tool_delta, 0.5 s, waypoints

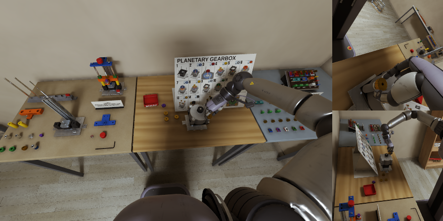R 209 538 328, 1 100 0, -92 1 -38, 17, tips 12 20 105, 12 60 106, 6 38 53, -9 36 47. Base. Camera 669, 0 83 55, 100 0 0

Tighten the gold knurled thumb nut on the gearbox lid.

R499501497499499348501t500500500i500500499m499499508r500498507 B500500500
